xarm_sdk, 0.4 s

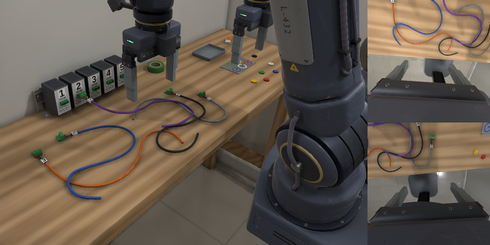R 359 -113 207, 0 0 -100, 0 -100 0, 110. L 406 195 216, 0 0 -100, 0 -100 0, 103. Camera -6 638 558, 48 -65 -58, -78 -63 6
right.set_servo_cartesian([359.5, -112.6, 206.9, 180.0, 0.1, 0.0])
right.set_gripper_position(850)
left.set_servo_cartesian([405.8, 194.9, 216.0, 179.9, 0.1, 0.0])
left.set_gripper_position(796)

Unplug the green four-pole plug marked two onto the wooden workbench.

right.set_servo_cartesian([359.8, -112.6, 206.8, 180.0, 0.1, 0.0])
left.set_servo_cartesian([474.5, 185.9, 192.7, 180.0, -0.1, 0.0])
left.set_gripper_position(310)
